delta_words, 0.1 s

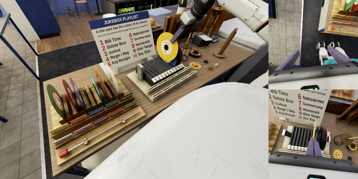R 224 283 623, -27 88 38, 82 0 57, 1. L -343 241 -109, 0 100 0, 68 0 74, 128. Base. Head -41 49. Camera 1303, 0 75 66, 100 0 0

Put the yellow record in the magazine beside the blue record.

R down 15 away 1 tipaway 0 close 1 L right 0 B500500500 E500499
